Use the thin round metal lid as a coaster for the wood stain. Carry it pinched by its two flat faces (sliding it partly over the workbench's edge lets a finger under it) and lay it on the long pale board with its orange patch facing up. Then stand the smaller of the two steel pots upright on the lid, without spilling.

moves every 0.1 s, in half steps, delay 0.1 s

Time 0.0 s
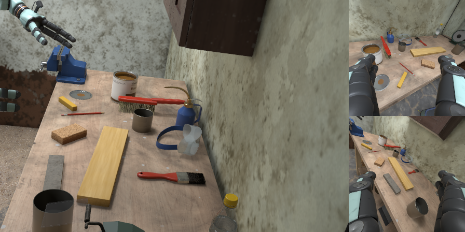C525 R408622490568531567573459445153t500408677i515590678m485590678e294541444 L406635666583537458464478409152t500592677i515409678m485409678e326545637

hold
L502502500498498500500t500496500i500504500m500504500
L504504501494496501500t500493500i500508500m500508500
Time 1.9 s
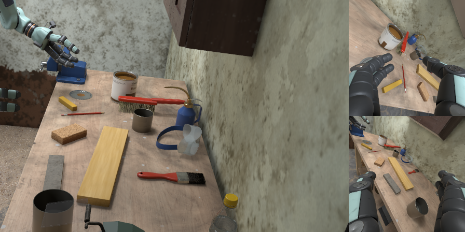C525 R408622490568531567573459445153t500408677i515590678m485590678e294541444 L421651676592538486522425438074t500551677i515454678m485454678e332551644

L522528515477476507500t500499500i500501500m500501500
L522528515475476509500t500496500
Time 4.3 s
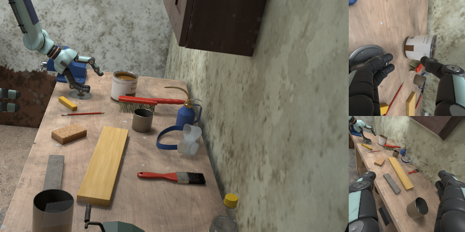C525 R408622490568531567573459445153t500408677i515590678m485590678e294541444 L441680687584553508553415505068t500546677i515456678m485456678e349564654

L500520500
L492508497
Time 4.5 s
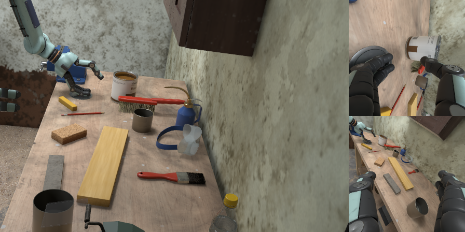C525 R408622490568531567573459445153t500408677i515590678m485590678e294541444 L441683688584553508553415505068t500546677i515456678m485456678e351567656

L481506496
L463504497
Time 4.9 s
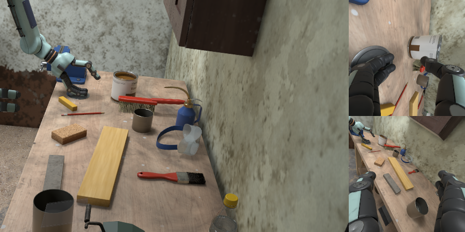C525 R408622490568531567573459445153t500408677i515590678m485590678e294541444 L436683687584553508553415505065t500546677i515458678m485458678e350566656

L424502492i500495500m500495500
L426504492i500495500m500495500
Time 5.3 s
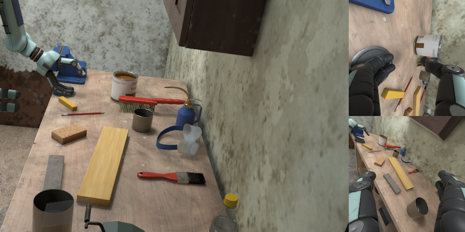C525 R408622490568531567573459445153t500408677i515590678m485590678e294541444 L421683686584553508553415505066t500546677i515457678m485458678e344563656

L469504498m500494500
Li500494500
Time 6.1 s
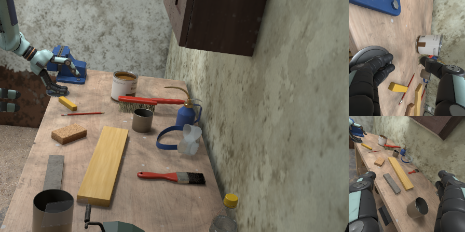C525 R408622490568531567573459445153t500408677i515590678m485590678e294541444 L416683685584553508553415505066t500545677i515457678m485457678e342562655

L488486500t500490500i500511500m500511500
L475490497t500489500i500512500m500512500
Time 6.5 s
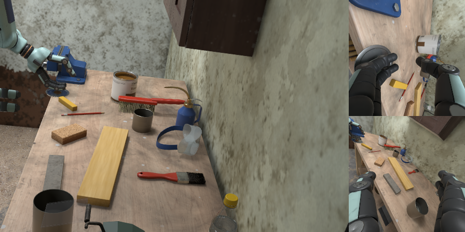C525 R408622490568531567573459445153t500408677i515590678m485590678e294541444 L412681685584553508553415505042t500533676i515469678m485469678e340560654

L416504491t500491498i500506499m500506499
L410506490t500498500i500502500m500502500
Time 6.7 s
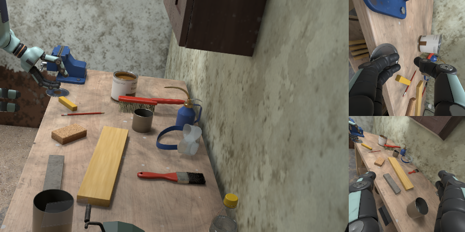C525 R408622490568531567573459445153t500408677i515590678m485590678e294541444 L405681684584553508553415505036t500530676i515471678m485471678e337559654

L420508491t500496500i500505500m500505500
L441514494t500498500i500502500m500502500
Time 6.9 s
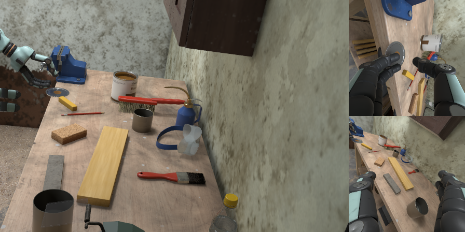C525 R408622490568531567573459445153t500408677i515590678m485590678e294541444 L395682683584553508553415505030t500526676i515474678m485474678e334559655

L461524495t500489497i500508498m500508498e487518524
L475536497t500501500i500500501m500500501
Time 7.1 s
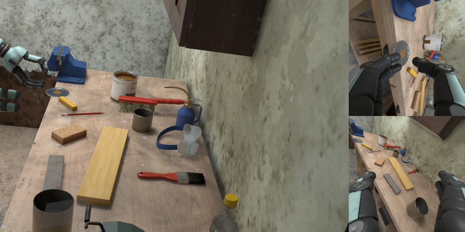C525 R408622490568531567573459445153t500408677i515590678m485590678e294541444 L389683683584553508553415505026t500524676i515475678m485476678e333560656

L488548500t500497499i500504499m500504499
L498552502t500505502i500498501m500498501
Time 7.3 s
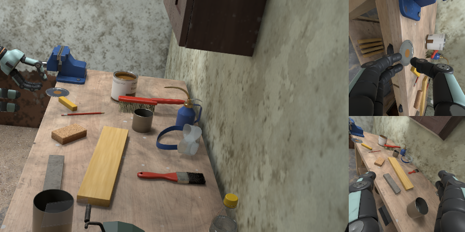C525 R408622490568531567573459445153t500408677i515590678m485590678e294541444 L387688682584553508553415505021t500522675i515478678m485478678e332562659

L508542501
L516526500
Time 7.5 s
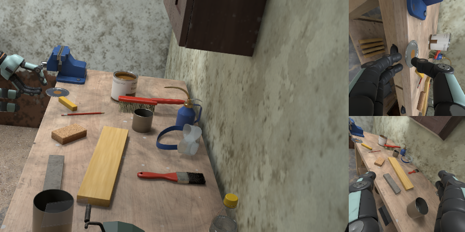C525 R408622490568531567573459445153t500408677i515590678m485590678e294541444 L387693683584553508553415505022t500523676i515478678m485478678e333567664

L527512502
L535504503
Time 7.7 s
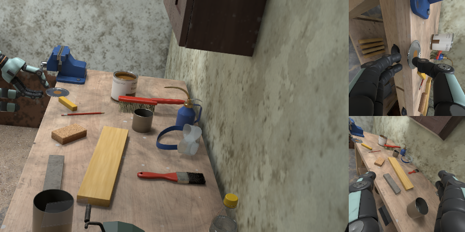C525 R408622490568531567573459445153t500408677i515590678m485590678e294541444 L389695683585553508553415505025t500525676i515477678m485477678e335570666

L535500503
L527498502
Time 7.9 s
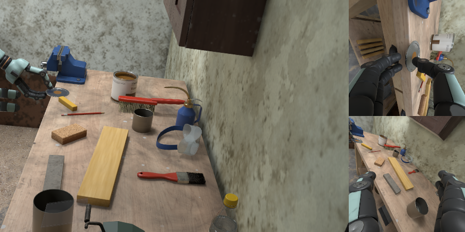C525 R408622490568531567573459445153t500408677i515590678m485590678e294541444 L393696683585553508553415505025t500525676i515477678m485477678e337571666

L514498502
hold
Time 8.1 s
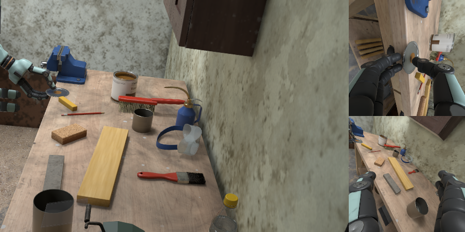C525 R408622490568531567573459445153t500408677i515590678m485590678e294541444 L396696683584553508553415505025t500525676i515477678m485477678e338571665

L500500500
hold
Lt500499500i500502500m500502500
Lt500495500i500505500m500505500
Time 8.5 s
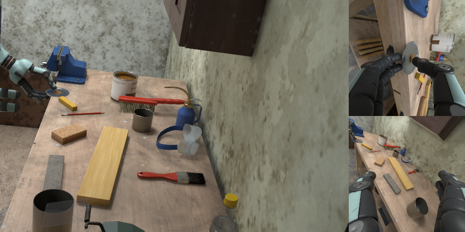C525 R408622490568531567573459445153t500408677i515590678m485590678e294541444 L396696683584553508553415505025t500525676i515477678m485477678e338571665

hold
Lt500495500i500505500m500505500
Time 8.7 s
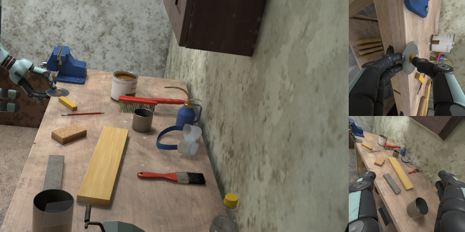C525 R408622490568531567573459445153t500408677i515590678m485590678e294541444 L396696683584553508553415505020t500522676i515480678m485480678e338571665

Lt500495500i500505500m500505500
Lt500495500i500505500m500505500
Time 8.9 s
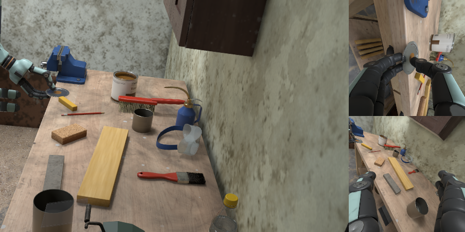C525 R408622490568531567573459445153t500408677i515590678m485590678e294541444 L396696683584553508553415505014t500519676i515482678m485482678e338571665

Lt500495500i500505500m500505500
Lt500495500i500505500m500505500
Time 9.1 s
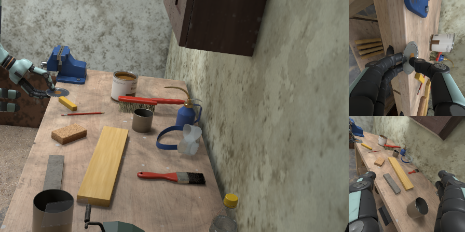C525 R408622490568531567573459445153t500408677i515590678m485590678e294541444 L396696683584553508553415505008t500516676i515485678m485485678e338571665

Lt500495500i500505500m500505500
Lt500499500i500501500m500501500
Lt500495497i500504498m500504498
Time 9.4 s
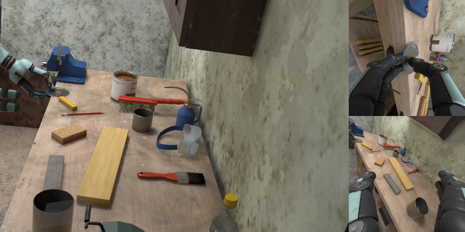C525 R408622490568531567573459445153t500408677i515590678m485590678e294541444 L396696683584553508553415505004t500514677i515488679m485488679e338571665

Lt500489495i500508496m500508496
L500498500t500485493i500511495m500511495
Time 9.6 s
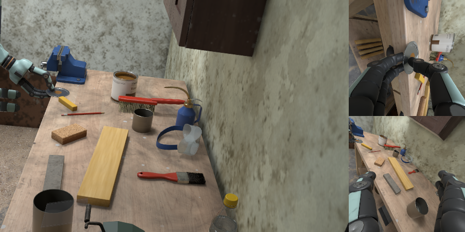C525 R408622490568531567573459445153t500408677i515590678m485590678e294541444 L396696683584553508553415505003t500514677i515488678m485488678e338571665

L500490500t500486494
L500476500
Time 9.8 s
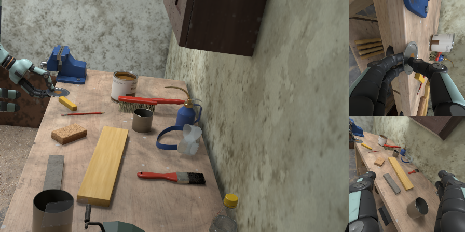C525 R408622490568531567573459445153t500408677i515590678m485590678e294541444 L396695683585553508553415505001t500512676i515489678m485489678e338571665

L500452500i500510496
L500432498
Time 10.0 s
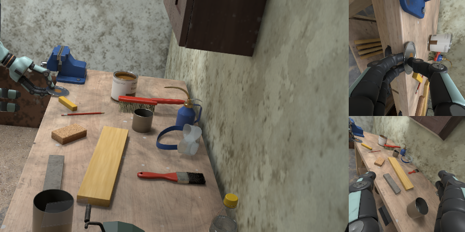C525 R408622490568531567573459445153t500408677i515590678m485590678e294541444 L396692684584553508553415505000t500512676i515490677m485490677e338569664

L503418495
L511414490
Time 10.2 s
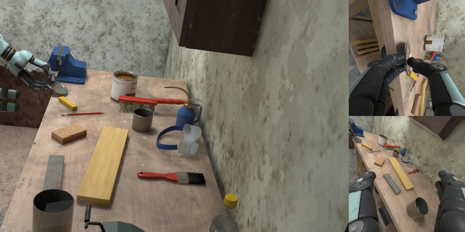C525 R408622490568531567573459445153t500408677i515590678m485590678e294541444 L396684683584553508553415505000t500512676i515491677m485491677e336563658

L523426479500500502500
L538442467498500502500
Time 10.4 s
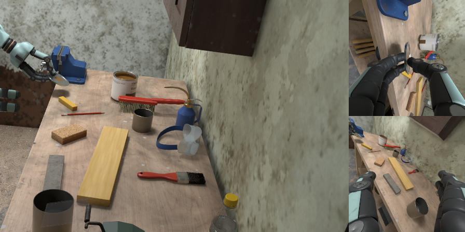C525 R408622490568531567573459445153t500408677i515590678m485590678e294541444 L397675682584553508553415505000t500512676i515491677m485491677e333555651

L558464452499500504500
L572482440499500506500
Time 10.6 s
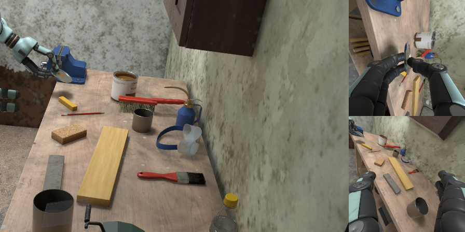C525 R408622490568531567573459445153t500408677i515590678m485590678e294541444 L402670678584554508554416505000t500512676i515491677m485491677e330550644

L581494430499500506500
L583498428501498506500
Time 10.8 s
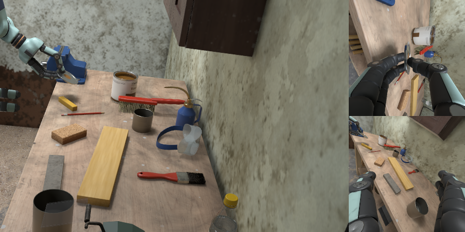C525 R408622490568531566573459445153t500408677i515590678m485590678e294541444 L410668671582556508556417506000t500512676i515491677m485491677e330548640

L581498428501498506500
L577498429499498506500
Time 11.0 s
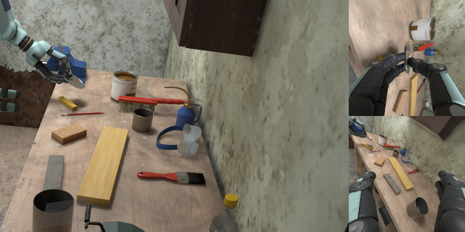C525 R408622490568531566573459445153t500408677i515590678m485590678e294541444 L419668663581558509558419506000t500512676i515491677m485491677e332547638

L571500430
L567500430499500504500
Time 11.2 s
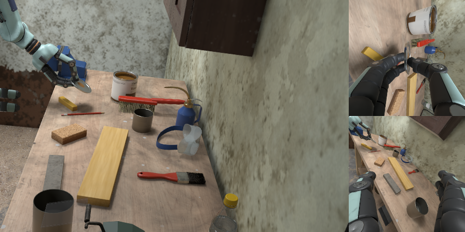C525 R408622490568531566573459445153t500408677i515590678m485590678e294541444 L427668655580560509560420507000t500512676i515491677m485491677e334547636

L563498431499498506500
L559498427499498506500
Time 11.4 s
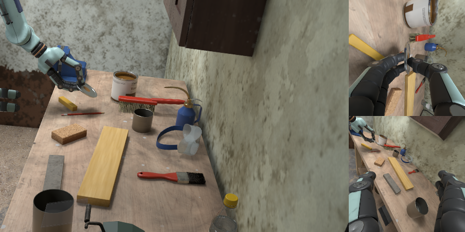C525 R408622490568531566573459445153t500408677i515590678m485590678e294541444 L434668648578561508561421507000t500512676i515491677m485491677e337547636

L548500435
L531500457500500502500
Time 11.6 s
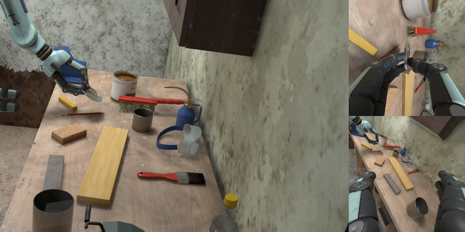C525 R408622490568531566573459445153t500408677i515590678m485590678e294541444 L440668640577563508563422507000t500512676i515491677m485491677e341547634

L515500478500500502500t500486493i500508497m500508497e516498484
L508498487e513494478
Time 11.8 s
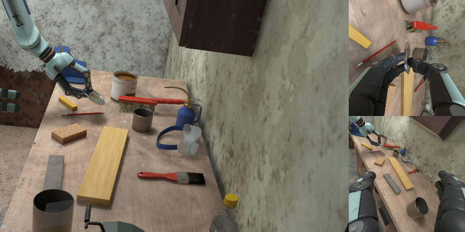C525 R408622490568531566573459445153t500408677i515590678m485590678e294541444 L443668636577564509563423507000t500512676i515491677m485491677e344548634

L508498487e515494476
L509500489498498502500e515494478
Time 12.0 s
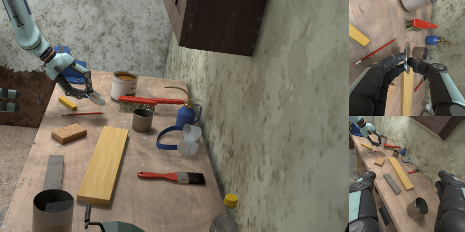C525 R408622490568531566573459445153t500408677i515590678m485590678e294541444 L443668635576564509564423507000t500512676i515491677m485491677e345547631

L509500489e515496478
L509500489e513496478
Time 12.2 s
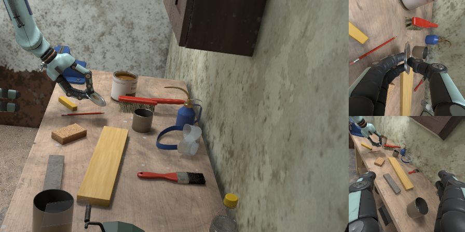C525 R408622490568531566573459445153t500408677i515590678m485590678e294541444 L444668633576565509564424508000t500512676i515491677m485491677e347547629

L506500487e513496478
L506500487e513496478
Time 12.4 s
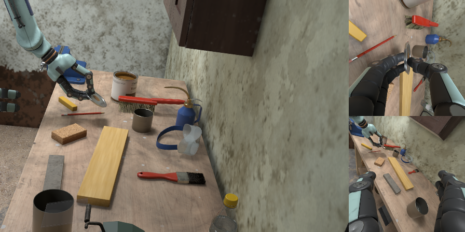C525 R408622490568531566573459445153t500408677i515590678m485590678e294541444 L445669632576565509564424508000t500512676i515491677m485491677e348546626

L508498487e513496476
L508500487e513496476
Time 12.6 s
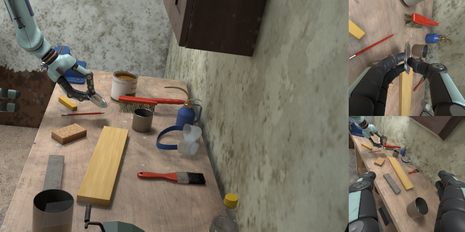C525 R408622490568531566573459445153t500408677i515590678m485590678e294540444 L446668631576565509564424508000t500512676i515491677m485491677e349546624

L508500487500500502500e511498478
L508500487e511498478
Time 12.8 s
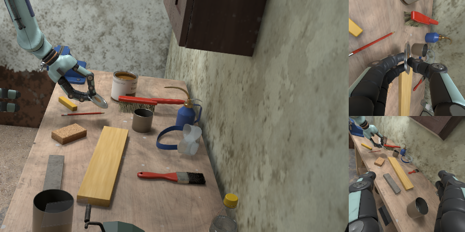C525 R408622490568531566573459445153t500408677i515590678m485590678e294541444 L447668629576565509564424508000t500512676i515491677m485491677e351546622

L510500485e513496474
L513500476500500502500e519496461
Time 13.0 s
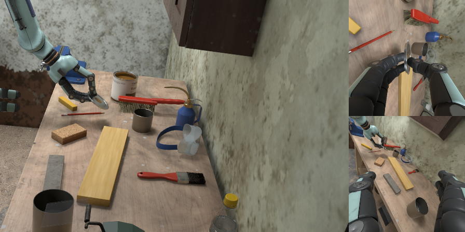C525 R408622490568531567573459445153t500408677i515590678m485590678e294541444 L448668628575565509565424508000t500512676i515491677m485491677e352545619

L516500468e521496449
L517498463500498502500e522496442
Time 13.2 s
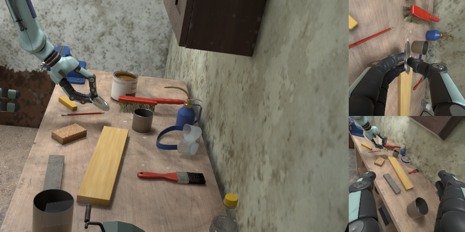C525 R408622490568531566573459445153t500408677i515590678m485590678e294541444 L449668625575566508565425508000t500512676i515491677m485491677e354545616

L517498463500498502500e520498441
L519500463501500504500e520498441
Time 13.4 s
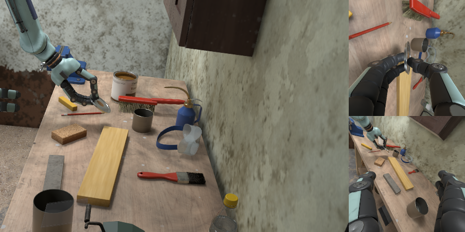C525 R408622490568531566573459445153t500408677i515590678m485590678e294541444 L451668621574567509566425509000t500512676i515491677m485491677e356545610

L522500453501500504500e522502426
L526500436501498504500e521502406
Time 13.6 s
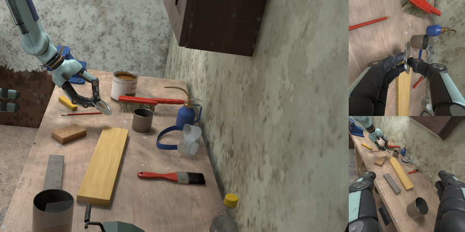C525 R408622490568531566573459445153t500408677i515590678m485590678e294541444 L453668617573568509567426509000t500512676i515491677m485491677e358544603

L528498422501498504500e518508393
L530498411499498506500e512512383
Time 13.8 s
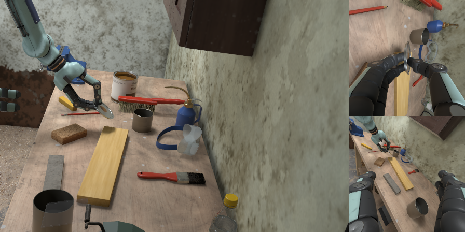C525 R408622490568531566573459445153t500408677i515590678m485590678e294541444 L456668609572569509568427509000t500512676i515491677m485491677e360545594

L531498401499498506500e506516380
L530500395501498506500e500520385
